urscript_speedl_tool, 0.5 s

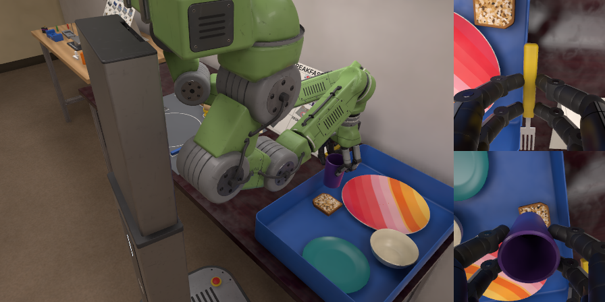R 314 633 775, 0 100 0, -48 0 88, 40, tips 19 -28 146, 18 28 146, -18 27 146, -18 -28 146. L 360 678 922, 0 100 0, -67 0 74, 9, tips 18 12 146, 18 -12 146, -18 -13 146, -18 12 146. Base. Camera 823, 0 60 80, 100 0 0

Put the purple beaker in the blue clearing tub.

speedl(in_tool([0.001, 0.000, 0.000, 0.00, 0.00, 0.00]), a=5) # right
rq_move(203) # right
set_thumb([0.000, 0.000, 0.000]) # right
set_index([0.000, 0.000, 0.000]) # right
set_middle([0.000, 0.000, 0.000]) # right
set_ring([0.000, 0.000, 0.000]) # right
speedl(in_tool([0.001, 0.000, 0.000, 0.00, 0.00, 0.00]), a=5) # left
rq_move(255) # left
set_thumb([0.000, 0.000, 0.000]) # left
set_index([0.000, 0.000, 0.000]) # left
set_middle([0.000, 0.000, 0.000]) # left
set_ring([0.000, 0.000, 0.000]) # left
set_base([0.027, -0.146, -0.135])
